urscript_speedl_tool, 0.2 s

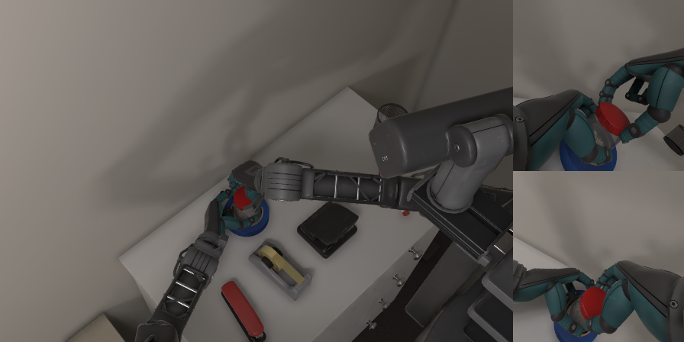R -17 1142 639, -1 100 -1, -59 0 81, 53, tips 15 12 124, 25 79 125, 6 80 125, -10 42 57. L -19 1190 639, 77 42 48, 53 0 -85, 57, tips 15 -9 124, 24 -81 125, 7 -82 125, -10 -43 56. Camera 1240, 0 85 53, 100 -1 0

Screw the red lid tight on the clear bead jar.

speedl(in_tool([0.002, 0.000, 0.002, 0.00, -0.01, 1.48]), a=5) # right
rq_move(155) # right
set_thumb([0.000, 0.000, 0.000]) # right
set_index([0.000, 0.000, 0.000]) # right
set_middle([0.000, 0.000, 0.000]) # right
set_ring([0.000, 0.005, -0.004]) # right
speedl(in_tool([0.000, 0.000, 0.000, 0.00, 0.00, 0.00]), a=5) # left
rq_move(142) # left
set_thumb([0.000, 0.000, 0.000]) # left
set_index([0.000, 0.000, 0.000]) # left
set_middle([0.000, 0.000, 0.000]) # left
set_ring([0.000, 0.000, 0.000]) # left
